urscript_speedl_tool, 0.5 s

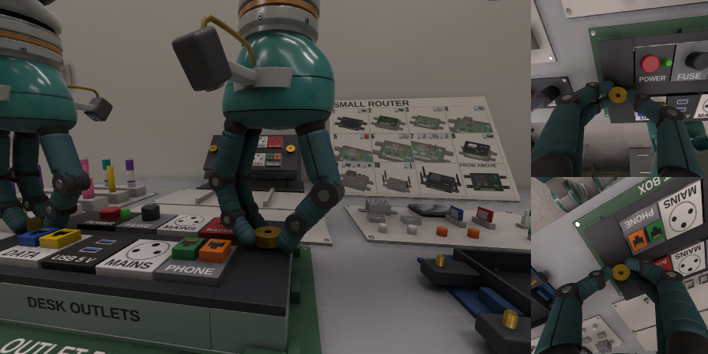R 4 74 179, -3 100 1, -85 -3 52, 16, tips 0 -17 145, 12 15 146, -12 17 146. L -229 75 215, -3 100 2, 96 4 -28, 15, tips 0 17 145, 12 -16 146, -12 -15 146. Base. Camera 133, 0 16 99, 100 0 0

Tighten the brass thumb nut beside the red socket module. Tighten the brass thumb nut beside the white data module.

speedl(in_tool([0.004, 0.001, 0.001, 0.00, -0.11, 2.24]), a=5) # right
rq_move(253) # right
set_thumb([0.000, 0.000, 0.000]) # right
set_index([0.000, 0.000, 0.000]) # right
set_middle([0.000, 0.000, 0.000]) # right
speedl(in_tool([-0.003, -0.002, 0.001, 0.00, 0.10, 2.24]), a=5) # left
rq_move(255) # left
set_thumb([0.000, 0.000, 0.000]) # left
set_index([0.000, 0.000, 0.000]) # left
set_middle([0.000, 0.000, 0.000]) # left
set_base([0.000, 0.000, 0.000])
